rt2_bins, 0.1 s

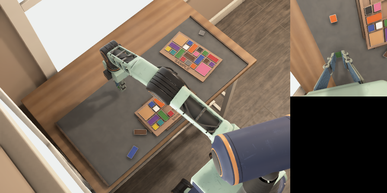R 616 88 67, 0 0 -100, -100 6 0, 23. Base. Camera -90 438 1547, 36 -24 -90, -66 -75 -7

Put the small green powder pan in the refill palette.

0 114 114 128 128 128 129 223 128 128 128
